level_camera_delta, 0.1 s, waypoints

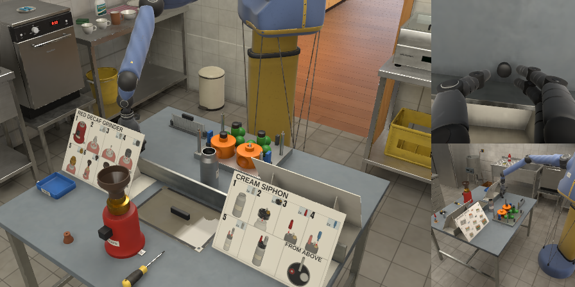R -412 1134 1727, -1 100 1, 86 1 -51, 50, tips 0 -38 177, 15 35 178, -15 34 178. Base. Camera 1192, 0 54 84, 100 1 0

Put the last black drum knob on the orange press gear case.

R500532498500501500486t500507500i500492500m500491500 B500500499
